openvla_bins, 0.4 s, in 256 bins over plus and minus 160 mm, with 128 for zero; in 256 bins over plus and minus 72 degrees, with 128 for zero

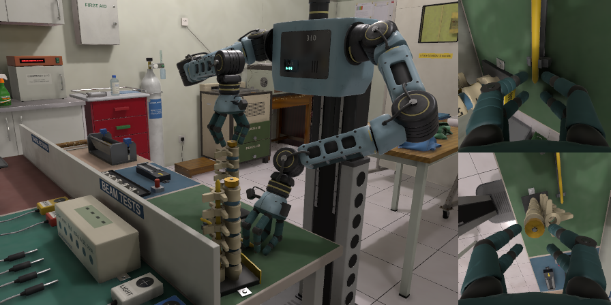R 0 -38 1085, 0 97 26, -88 13 -46, 40, tips 19 -27 131, 19 29 132, -19 28 131, -19 -28 131. L 68 229 907, -37 92 -9, 64 33 69, 19, tips 19 18 131, 19 -17 131, -19 -17 131, -19 17 131. Base. Camera 484, 0 -96 -26

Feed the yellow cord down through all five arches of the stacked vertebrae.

123 131 117 128 42 104 85 128 128 128 128 128 128 128 128 128 128 128 128 128 128 128 128 128 128 44 128 128 128 128 128 128 128 128 128 128 128 128 128 128 128
